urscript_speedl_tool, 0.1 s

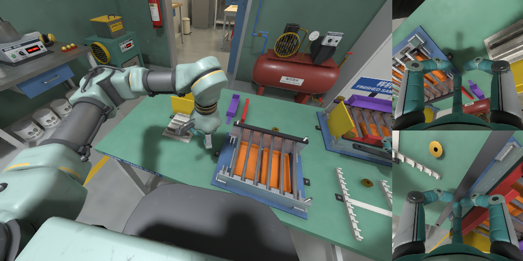R 694 444 264, 0 100 1, 36 -1 93, 9, tips 0 -17 133, 6 12 128, -6 3 127. L 30 398 318, 4 99 10, -93 -1 37, 23, tips 0 20 133, 17 -10 132, -17 -10 132. Base. Camera 1335, 0 75 66, 100 0 0

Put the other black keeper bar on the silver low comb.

speedl(in_tool([0.001, 0.004, -0.045, 0.00, 0.00, 0.00]), a=5) # right
rq_move(255) # right
set_thumb([0.000, 0.000, 0.000]) # right
set_index([0.000, 0.000, 0.000]) # right
set_middle([0.000, 0.000, 0.000]) # right
speedl(in_tool([0.000, 0.000, 0.000, 0.00, 0.00, 0.00]), a=5) # left
rq_move(213) # left
set_thumb([0.000, 0.000, 0.000]) # left
set_index([0.000, 0.000, 0.000]) # left
set_middle([0.000, 0.000, 0.000]) # left
set_base([0.000, 0.000, 0.00])
